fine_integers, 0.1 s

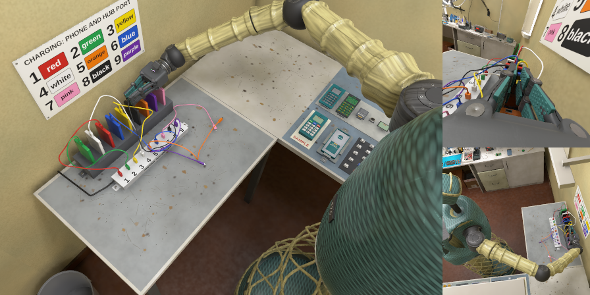R 870 -313 185, 33 93 -15, 94 -33 0, 11. Camera 382 350 1117, 11 -52 -84, -94 -32 7
86998,-31326,18547,-15801,-11168,-13633,1084

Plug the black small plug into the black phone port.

86937,-31420,18049,-16004,-11241,-13450,183
